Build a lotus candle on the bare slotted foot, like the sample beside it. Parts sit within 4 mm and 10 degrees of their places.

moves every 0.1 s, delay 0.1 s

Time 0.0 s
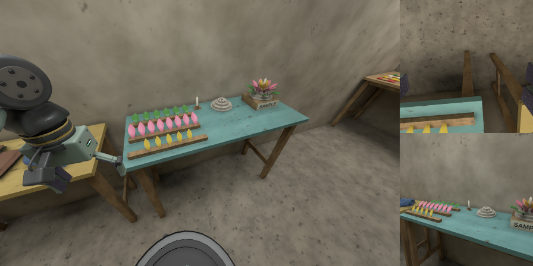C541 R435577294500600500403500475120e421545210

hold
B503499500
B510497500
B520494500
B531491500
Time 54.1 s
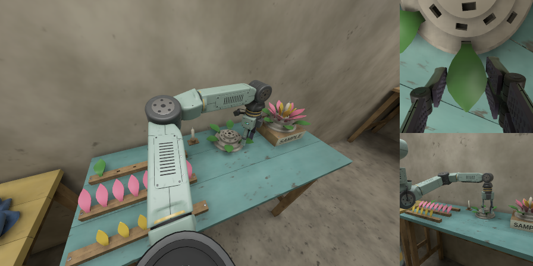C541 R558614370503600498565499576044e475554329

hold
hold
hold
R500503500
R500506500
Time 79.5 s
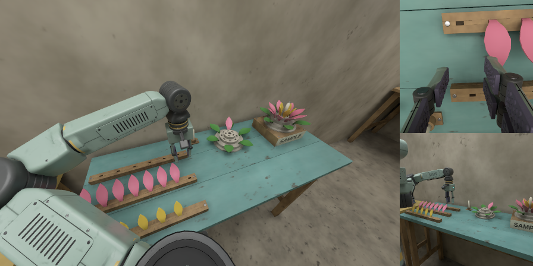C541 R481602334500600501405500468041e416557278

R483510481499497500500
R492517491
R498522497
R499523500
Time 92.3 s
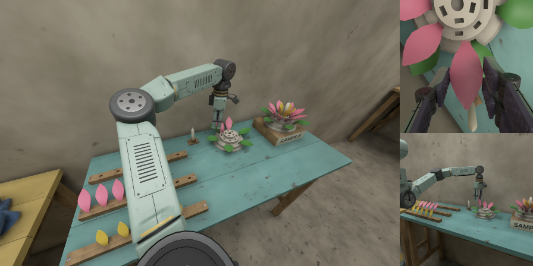C541 R522599385497600498493498400038e460545321

R502507502
R499510500
R499511500
R499509500
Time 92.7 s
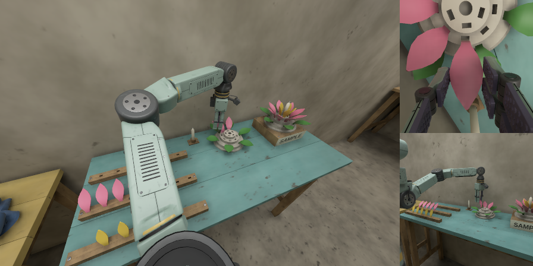C541 R523602386497600498495498400038e462546322

R500506500
hold
R500501500
hold
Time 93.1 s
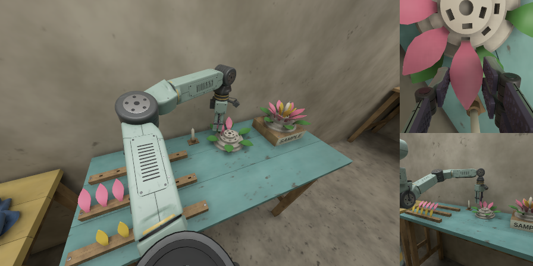C541 R522604386497600499495498400038e462548322

hold
R501502500500501499500
R502504501500502498500
R501505501
R500505501
R500505500
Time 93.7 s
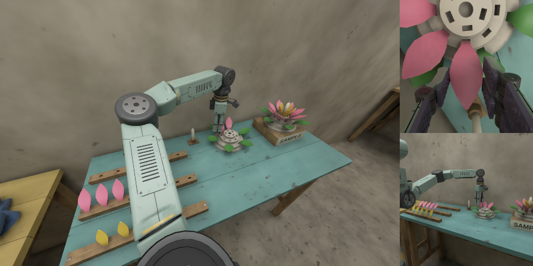C541 R523605386498600499493498400038e461549322

R500505500
R500503500
hold
hold
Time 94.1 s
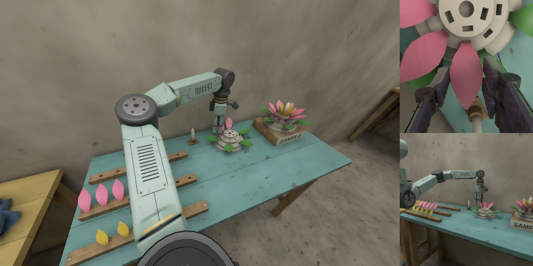C541 R523607386498600499493498400038e461550323

R500503500
R501506500
R501506500
R500504500
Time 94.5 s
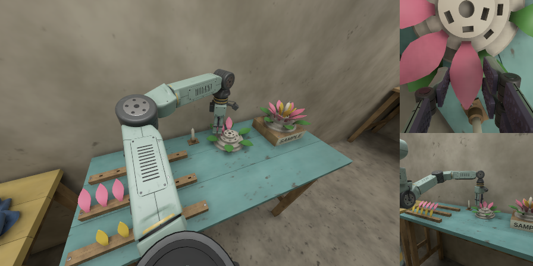C541 R523608386498600499493498400038e461550323

R500502500
R500502500500500500503
hold
R500500500
